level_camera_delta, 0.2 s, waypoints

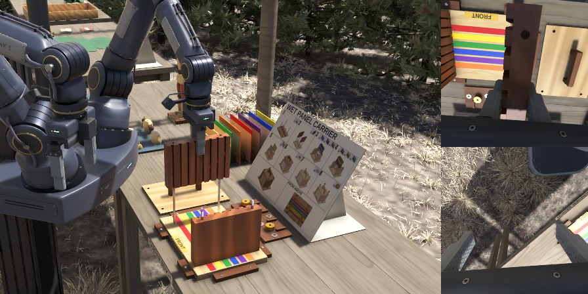R -281 488 961, 0 100 0, 27 0 96, 110. L -48 602 1336, 1 100 0, -42 0 91, 28. Base. Camera 1629, 1 41 91, 100 -2 0

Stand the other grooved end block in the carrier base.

R500500500500500500500 L500563501500500501494 B500501499
